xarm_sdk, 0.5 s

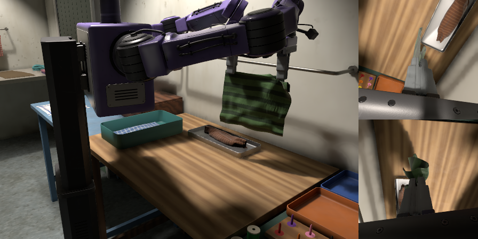R 552 -199 350, 1 -2 -100, -87 -49 0, 3. L 463 -35 348, -1 1 -100, 87 49 0, 2. Base. Camera -137 -993 536, 36 88 -32, 92 -38 -1
right.set_servo_cartesian([551.9, -199.5, 349.6, 179.9, -1.1, -60.8])
right.set_gripper_position(24)
left.set_servo_cartesian([463.0, -35.2, 348.4, -179.9, -0.9, 119.0])
left.set_gripper_position(22)
base.move(0.0, 0.0, 0.0)

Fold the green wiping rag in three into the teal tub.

right.set_servo_cartesian([544.9, -121.3, 335.0, 180.2, -1.7, -49.4])
right.set_gripper_position(37)
left.set_servo_cartesian([426.1, 20.6, 334.3, -179.8, -1.6, 130.5])
left.set_gripper_position(37)
base.move(0.1, 0.0, 0.0)
